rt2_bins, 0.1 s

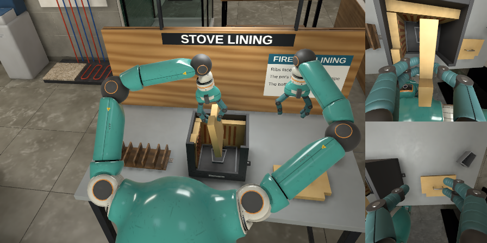R 497 -381 270, -1 1 -100, 0 -100 -1, 68, tips 0 -43 145, 12 42 146, -12 41 146. L 399 -82 300, -1 -18 -98, 0 -98 18, 21, tips 0 19 144, 12 -19 146, -12 -19 146. Base. Camera -442 -158 1038, 73 17 -66, 17 -98 -7

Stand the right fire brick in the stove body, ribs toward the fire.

0 128 128 128 128 128 128 118 128 128 128 128 128 128 128 128 128 133 119 115 126 128 128 242 128 128 128 128 128 128 128 128 128 128 128 128
